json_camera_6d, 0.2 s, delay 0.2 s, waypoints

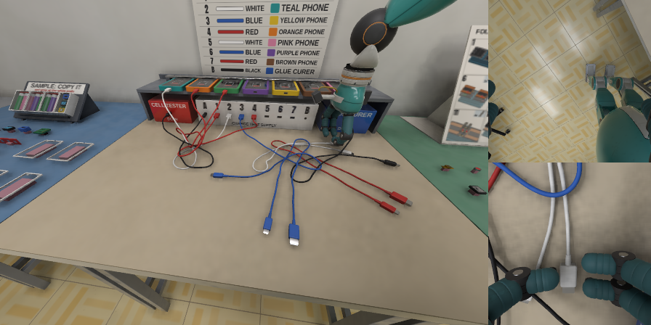R 245 -64 458, 0 78 63, 5 -63 78, 17, tips 0 -17 128, 12 17 130, -12 18 130. L -401 -83 -270, 0 78 63, 70 -45 56, 126, tips 0 75 145, 12 -74 147, -12 -74 147. Base. Head -46 39. Camera 255, 0 -78 -63
{"right": {"position": [0.245, -0.064, 0.458], "rotation": [-0.999, -0.029, 0.039, 0.049, -0.628, 0.777], "gripper": 0.017, "thumb": [0.000, -0.017, 0.128], "index": [0.012, 0.017, 0.130], "middle": [-0.012, 0.018, 0.130]}, "left": {"position": [-0.401, -0.083, -0.270], "rotation": [-0.718, -0.439, 0.541, 0.696, -0.451, 0.558], "gripper": 0.126, "thumb": [0.000, 0.075, 0.145], "index": [0.012, -0.074, 0.147], "middle": [-0.012, -0.074, 0.147]}, "base": [0.000, 0.000, 0.000], "head": [-0.800, 0.682]}

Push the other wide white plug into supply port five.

{"right": {"position": [0.244, -0.056, 0.465], "rotation": [-0.999, -0.029, 0.039, 0.049, -0.630, 0.775], "gripper": 0.018, "thumb": [0.000, -0.018, 0.129], "index": [0.012, 0.016, 0.130], "middle": [-0.012, 0.017, 0.130]}, "left": {"position": [-0.401, -0.084, -0.271], "rotation": [-0.718, -0.439, 0.540, 0.696, -0.453, 0.557], "gripper": 0.126, "thumb": [0.000, 0.075, 0.145], "index": [0.012, -0.074, 0.147], "middle": [-0.012, -0.074, 0.147]}, "base": [0.000, 0.000, 0.000], "head": [-0.798, 0.682]}
